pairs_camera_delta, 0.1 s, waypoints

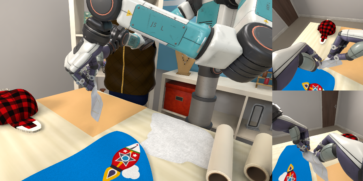R -143 -47 521, 13 91 -39, -95 0 -32, 0, tips 14 46 122, 21 52 120, 3 50 124, -13 48 120, -28 50 106. L -135 -26 473, 14 72 68, 96 -28 10, 0, tips 16 -45 122, 22 -55 121, 5 -43 120, -12 -48 119, -27 -50 106. Camera 1122, 6 -94 -32

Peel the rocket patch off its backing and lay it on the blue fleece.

R: position x=+0 y=+0 z=-1 rotation rx=+0.2 ry=+0.2 rz=-0.1 thumb thumb_x=+9 thumb_y=+40 thumb_z=-31 index index_x=-2 index_y=-23 index_z=-12 middle middle_x=+3 middle_y=-16 middle_z=-9 ring ring_x=+0 ring_y=+1 ring_z=+0 little little_x=+0 little_y=+0 little_z=+0 | L: position x=+0 y=+0 z=+0 rotation rx=+0.0 ry=-0.3 rz=+0.1 thumb thumb_x=+7 thumb_y=-40 thumb_z=-31 index index_x=-4 index_y=+26 index_z=-13 middle middle_x=+1 middle_y=+9 middle_z=-5 ring ring_x=+0 ring_y=+0 ring_z=+0 little little_x=+0 little_y=+0 little_z=+0
